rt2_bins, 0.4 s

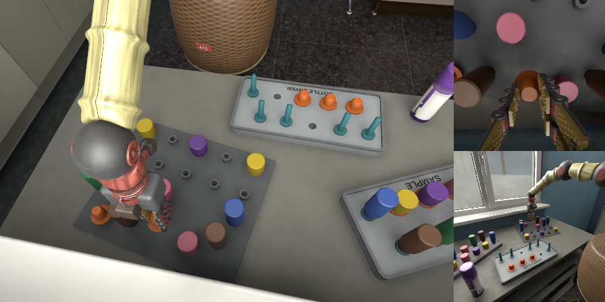R 815 168 101, 2 0 -100, -20 98 0, 27. Base. Camera 932 406 711, -46 -22 -86, -37 93 -4

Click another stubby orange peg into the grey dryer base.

0 64 169 132 128 129 113 216 128 128 128
